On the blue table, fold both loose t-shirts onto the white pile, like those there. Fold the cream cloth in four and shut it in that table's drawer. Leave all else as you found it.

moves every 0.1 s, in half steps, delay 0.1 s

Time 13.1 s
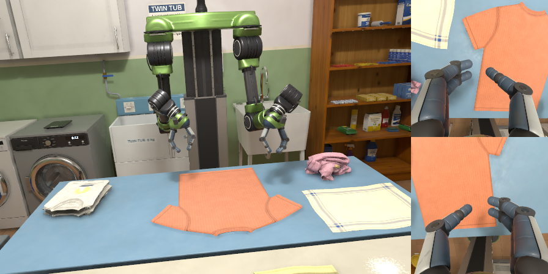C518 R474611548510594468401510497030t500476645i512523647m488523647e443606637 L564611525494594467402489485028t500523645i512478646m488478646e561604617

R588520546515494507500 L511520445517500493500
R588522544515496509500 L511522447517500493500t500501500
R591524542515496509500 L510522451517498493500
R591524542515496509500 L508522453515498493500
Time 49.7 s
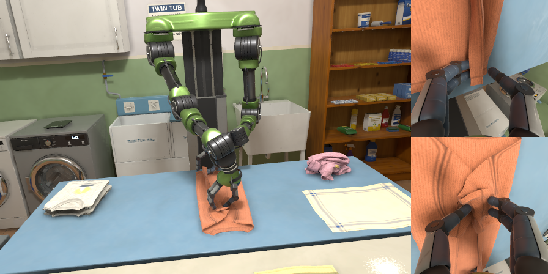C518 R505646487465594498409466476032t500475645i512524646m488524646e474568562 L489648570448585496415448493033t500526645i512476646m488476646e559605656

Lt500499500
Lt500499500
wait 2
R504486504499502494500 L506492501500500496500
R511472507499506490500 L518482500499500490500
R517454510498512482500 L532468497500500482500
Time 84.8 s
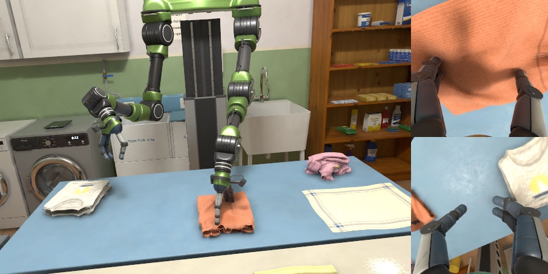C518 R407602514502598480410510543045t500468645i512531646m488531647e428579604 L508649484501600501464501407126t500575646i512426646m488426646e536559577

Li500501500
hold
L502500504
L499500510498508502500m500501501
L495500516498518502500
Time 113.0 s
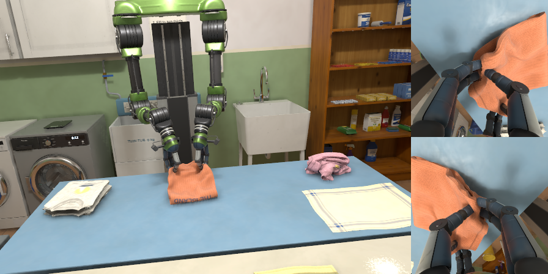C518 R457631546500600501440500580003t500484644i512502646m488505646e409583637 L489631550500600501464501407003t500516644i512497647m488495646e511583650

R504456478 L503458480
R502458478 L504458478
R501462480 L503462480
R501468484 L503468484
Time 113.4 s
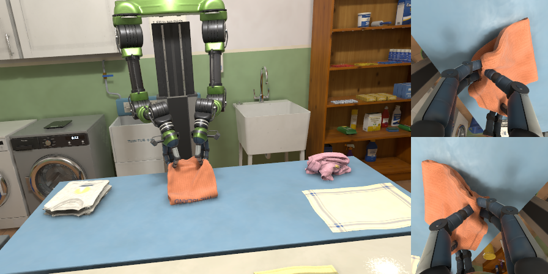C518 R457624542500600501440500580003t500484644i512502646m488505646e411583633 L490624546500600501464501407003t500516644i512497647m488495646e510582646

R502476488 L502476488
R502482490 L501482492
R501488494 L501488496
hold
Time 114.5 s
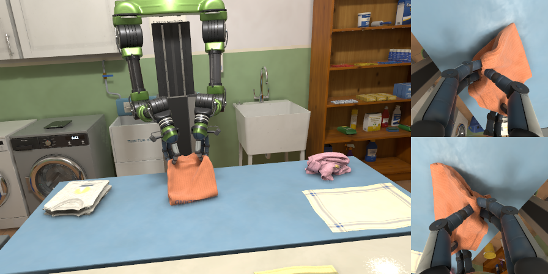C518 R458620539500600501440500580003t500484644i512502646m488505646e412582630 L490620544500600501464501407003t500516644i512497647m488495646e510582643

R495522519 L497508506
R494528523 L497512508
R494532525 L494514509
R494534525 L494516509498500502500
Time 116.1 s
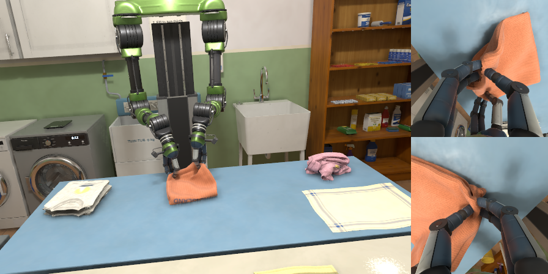C518 R455644552500600500439500579003t500484644i512502646m488505646e405584644 L486631547500600500464500407003t500516644i512497647m488495646e510583648

R498524512 L495512503
R496518510 L495508503
hold
L500502502
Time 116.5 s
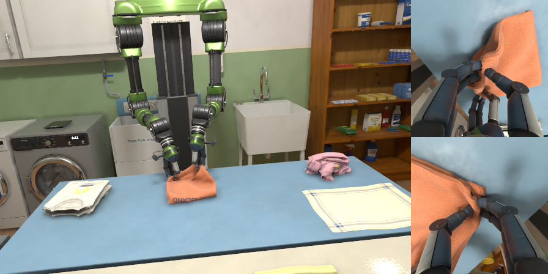C518 R454647553500600500439500579003t500484644i512502646m488505646e405584645 L486633547500600500464500407003t500516644i512497647m488495646e510583648

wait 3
Rt500524488i500481489m500481489 L500498502
Rt500517492i500490493m500490493
Rt500502499i500509499m500507499
Rt500491501i500520500m500519500
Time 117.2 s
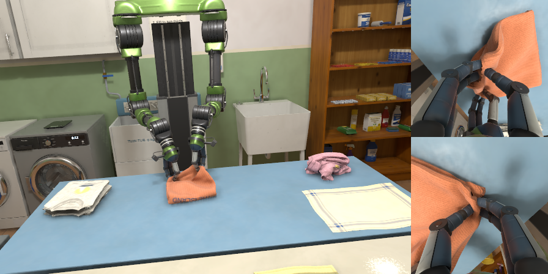C518 R454647553500600500439500579003t500484644i512503646m488506646e405584645 L486633547500600500464500407003t500516644i512497647m488495646e510583648

Rt500488502i500523501m500520501
Rt500487502i500519501m500517501
Rt500491501i500509501m500508501
Ri500502500m500502500
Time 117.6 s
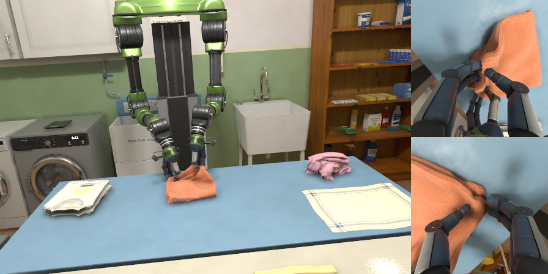C518 R454647554500600500439500579035t500473646i512525646m488525646e405584645 L486633547500600500464500407003t500516644i512497647m488495646e510583648

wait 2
Rt500499500
Rt500501500
hold
Rt500502500
Rt500502500
Rt500502500
Rt500502500
R500492502t500502500 L500498498500504500500
R500482502500498500500 L503494494500506500500
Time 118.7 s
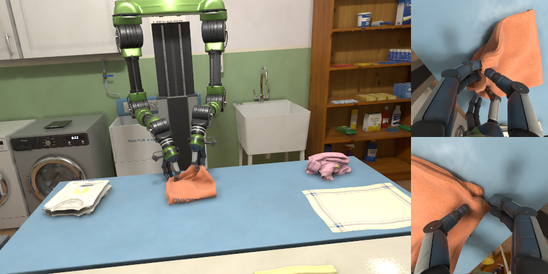C518 R454647553500600500439500579036t500473646i512526647m488526646e405584645 L486633547500600500464500407003t500516644i512497647m488495646e510583648

R497468504500494500500 L506492489500510500500
R497458504500492500500 L507488485500514500500
R497452506500490502500 L507486481498518500500
R499450508500488502500t500499500 L508484477498520500500
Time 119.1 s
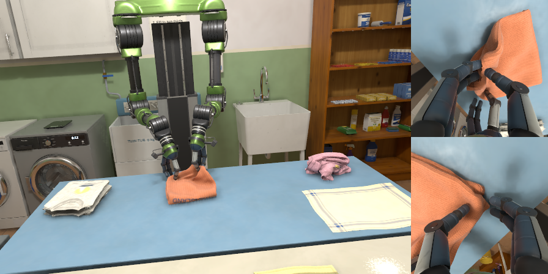C518 R454642554500600500437500578035t500474646i512526647m488526646e405584645 L487632545500600500459500409003t500516644i512497647m488495646e510582645

R498452510500486500500 L513484472500524500500
R500458510500482500500 L515482468500526502500
R504470513500480500500 L516482466499528504500
R508480513500478500500 L515484468497528508500
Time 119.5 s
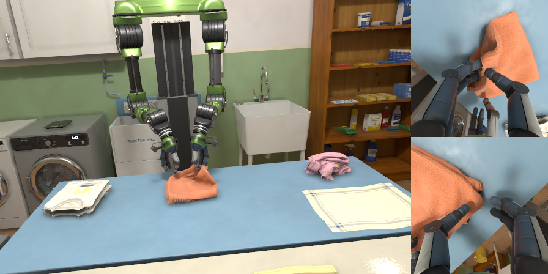C518 R454635555500600499431500572036t500473646i512526647m488526646e404584646 L488630540500600500447500415003t500516644i512497647m488495646e510581640

R512486514500476500500 L515484468496528510500
R518490515502476500500 L515486468496528510500
R524490516502476500500 L515484468496528510500
R530492517500476500500 L516486466496528510500
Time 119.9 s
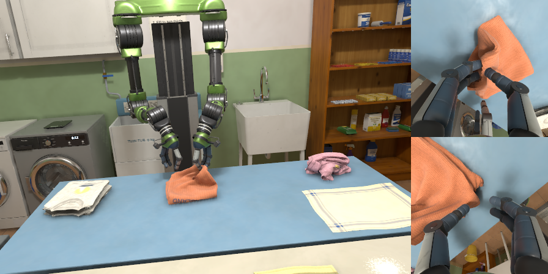C518 R456633557500600500422500563036t500473646i512526647m488526646e405584645 L491627535495600499435496424002t500515644i512497647m488495645e511580634

R534494518500476500500 L516486466496530512500
R537494520500476500500 L516486466496528512500
R535496520500478500500 L515486468496526510500
R532496517500482500500 L512490474499520508500
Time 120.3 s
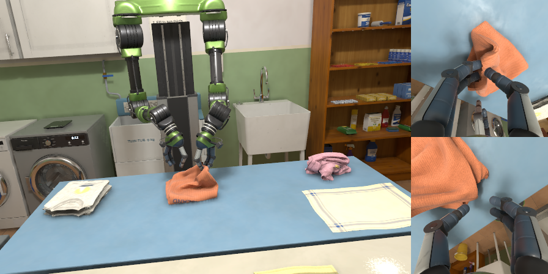C518 R461632560499600500414500552036t500473646i512526647m488526646e405584644 L493626529489599498424490435002t500515644i512497647m488495645e513577627

R526498514500486500500 L509492481499516506500
R518498511500490500500 L507494485499512504500
R511500508
R505500505500496498500 L503496496
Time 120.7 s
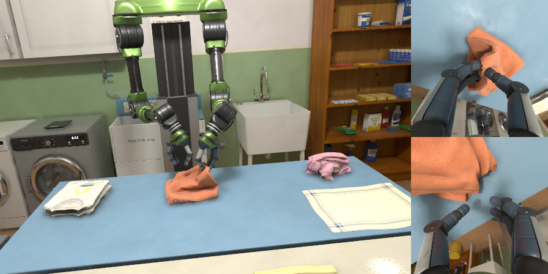C518 R465632561499600500411499545036t500473646i512526647m488526646e406584644 L495625525485599499419488442002t500515644i512497647m488495645e514575623

hold
hold
R500498502
hold
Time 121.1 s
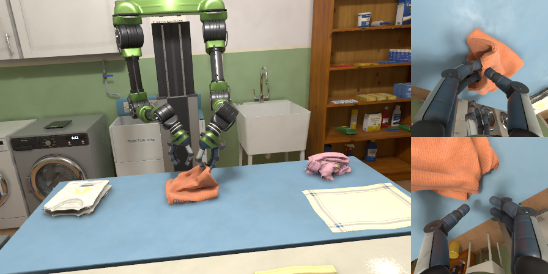C518 R466632562500600500410500544036t500473646i512526647m488526646e406584644 L495624525485599499419487443002t500515644i512497647m488495645e514575622

L500498502
R493494503 L498490498498500500500
R488486502500498498500 L497480493
R479478503499496496500 L496468485496500497500
R472472499499494496500 L495458479494500497500
R468468499497494493500 L494452473492500497500
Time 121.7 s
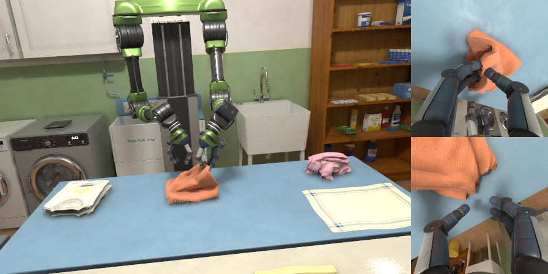C518 R464630562501600500410501543036t500473646i512526647m488526646e405584645 L495621523486599498419487443002t500515644i512497647m488495645e514574621

R464464498497492493500 L495450469492500497500
R460464496497492493500 L496452465492500497500
R456464495499492494500 L494456461492500497500
R452464494499492494500 L495462457490500496500
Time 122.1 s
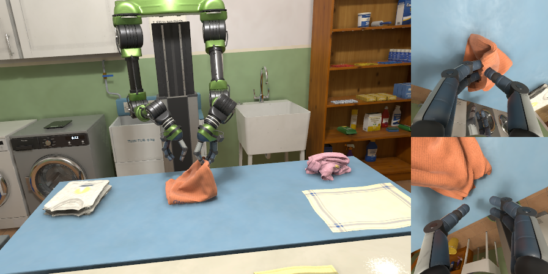C518 R458624561505600498408505539036t500473646i512526647m488526646e404584647 L494614518488599494419486444002t500515644i512497647m488495645e514572617

R451464492497492491500 L496470453490500496500
R449468492495492491500 L498482449491500494500
R447470489492492489500 L499490447493500493500
R447472487490492488500 L499496445495500491500
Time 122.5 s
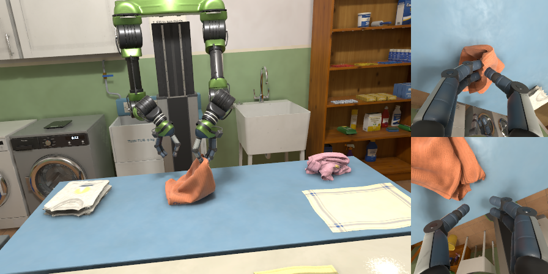C518 R450619559510599497407510535036t500473646i512526647m488526646e403584648 L493610510490599489418486444002t500515644i512497647m488496645e513568611

R448474483490492488500 L497498445495500491500
R446476481490492488500 L497500445495500491500
R447478479490492488500 L499504445495498491500
R447480477490492488500 L501508443495498491500
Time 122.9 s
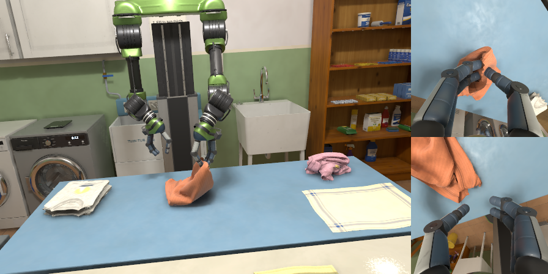C518 R442615556517598492406519530036t500473646i512526647m488526646e403584649 L493610500495599487418489444002t500515644i512497647m488496645e512563603

R449482477491492490500 L503510446495500491500
R457486479491494490500 L502510452497500493500
R464488482493496493500 L503510460497500493500
R474492488495498495500 L501508470
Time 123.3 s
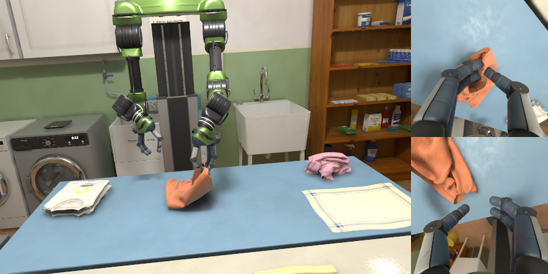C518 R434612552523596488407526525036t500473646i512526647m488526646e404584648 L493612492499599486418491444002t500515644i512497647m488496645e511556595

R481494491497498495500 L501506480
R488496496498498498500 L502502490
L501500496
hold
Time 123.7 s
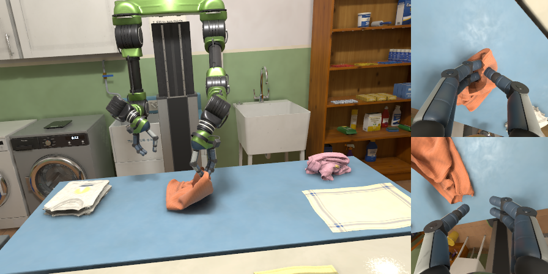C518 R431612550526596486407528523036t500473646i512526647m488526646e404584646 L493613488501599485418492444002t500515644i512497647m488496645e511553593

hold
hold
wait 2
R510502502500498502500t500496500i500504500m500504500
R520504501501496504500t500487500i500513500m500512500
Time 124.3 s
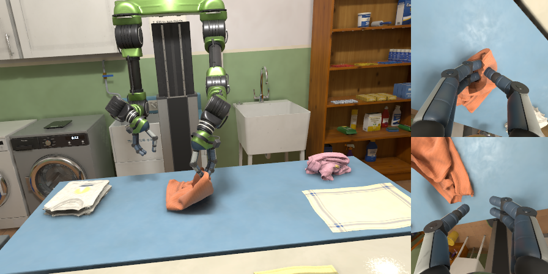C518 R432612550525596487407528523039t500471646i512527647m488528646e404584646 L493613488501599485418492444002t500515644i512497647m488496645e511552592

R536510500501494506500t500480500i500521500m500520500
R549514498503490509500t500482500m500519500
R558518495502488511500i500512500
R559520496504488511500m500506500
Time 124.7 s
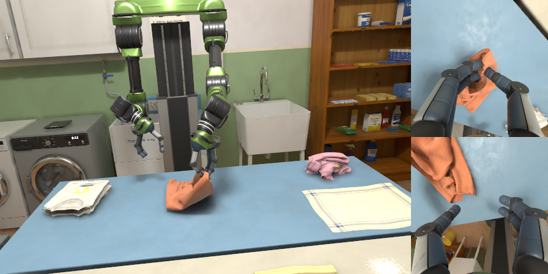C518 R438614550522597489405524519076t500453646i512546647m488546647e404584644 L493613488501599485418492444002t500515644i512497647m488496645e511552592

R559524496504488511500m500502500
R557526497504488513500
R555530497502488512500
R553534497502486512500
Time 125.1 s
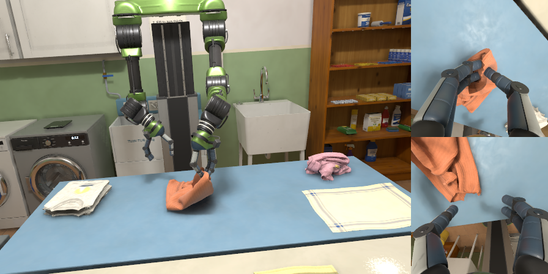C518 R447618549516598492402517513079t500451646i512548647m488548647e405584639 L494613487501599485418492444002t500515644i512497647m488496645e511553592

R551536496504486513500
R549538496504486513500
R547540498504486513500
R545544497504486513500
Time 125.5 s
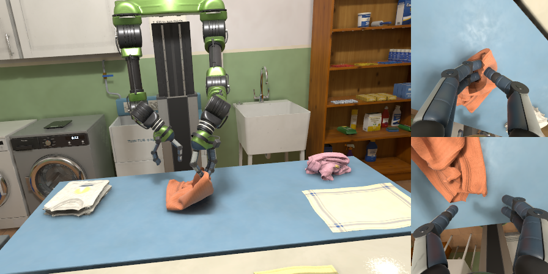C518 R455625548509600496401509506079t500451646i512548647m488548647e408583634 L494613488501599485418492444002t500515644i512497647m488496645e511553592

R541546497504486511500
R537548496503488509500
R535550496503488507500
R531552497503490507500
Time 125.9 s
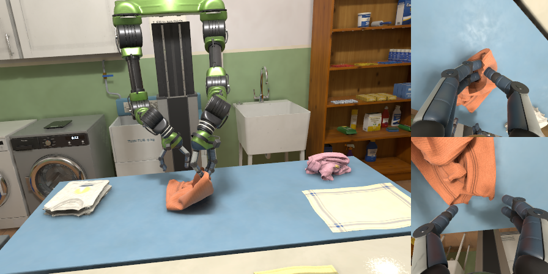C518 R461633547503600498400503498079t500451646i512548647m488548647e411582629 L494613488501599485418492444002t500515644i512497647m488496645e511553592

R525554496503490507500
R519556497501490504500
R512552500
R506544501500496502500
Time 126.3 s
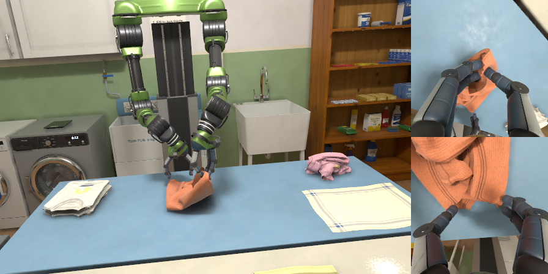C518 R465642546500600500400500493079t500451646i512548647m488548647e413581625 L494613487501599485418492444002t500515644i512497647m488496645e511553592

R502534502
R500524502
R499514504
R500506502
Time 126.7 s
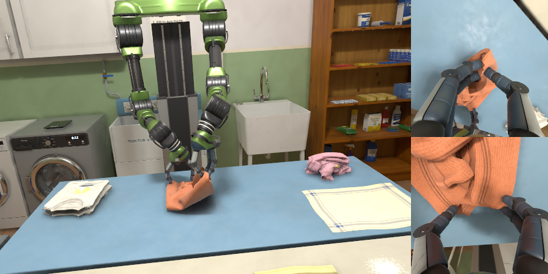C518 R465646546500600500400500493079t500451646i512548647m488548647e413581624 L494613488501599485418492444002t500515644i512497647m488496645e511553593

hold
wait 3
R500500502
R500502502
R500506502
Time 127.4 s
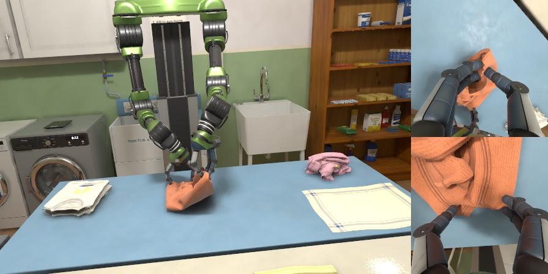C518 R465647546500600500400500493079t500451646i512548647m488548647e413581624 L494613488501599485418492444002t500515644i512497647m488496645e511553592

R500506502
R500506502
R500504502
R500504502
